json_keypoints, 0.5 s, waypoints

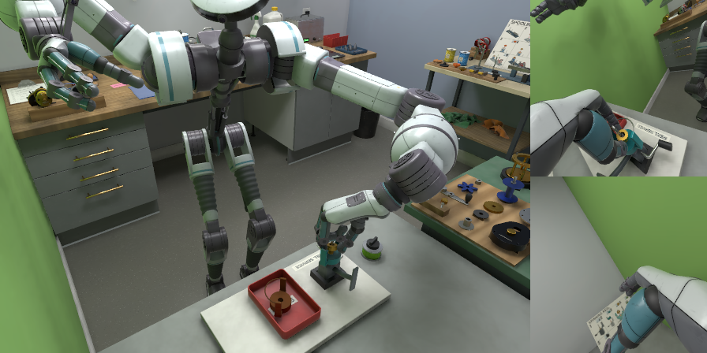R 595 -349 518, 57 73 -38, 82 -54 19, 119, tips 21 -14 152, 30 130 154, 6 130 155. L 732 48 129, -5 -11 -99, 37 92 -12, 9, tips 22 -38 153, 23 -80 155, 9 -54 84. Base. Camera 1271 -335 735, -78 31 -54, 37 93 0
{"right": {"points": [526.6, -436.0, 563.8, 538.1, -311.1, 504.7, 651.9, -386.6, 530.8], "thumb": [21.3, -13.6, 151.9], "index": [29.9, 129.6, 153.6], "middle": [5.8, 130.3, 154.5]}, "left": {"points": [738.5, 61.3, 248.5, 737.6, 61.3, 127.6, 727.2, 35.0, 131.1], "thumb": [21.9, -38.4, 153.3], "index": [23.3, -80.4, 155.2], "middle": [9.1, -54.3, 84.2]}, "base": [0.0, 0.0, 0.000]}

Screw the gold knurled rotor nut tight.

{"right": {"thumb": [21.2, -13.5, 151.9], "middle": [5.7, 130.2, 154.5]}, "left": {"points": [727.1, 46.9, 259.6, 730.4, 60.0, 139.5, 722.3, 31.9, 139.8], "thumb": [21.9, -37.0, 153.3], "index": [23.4, -80.3, 155.0], "middle": [9.1, -53.8, 87.3]}, "base": [0.1, -0.1, 0.000]}
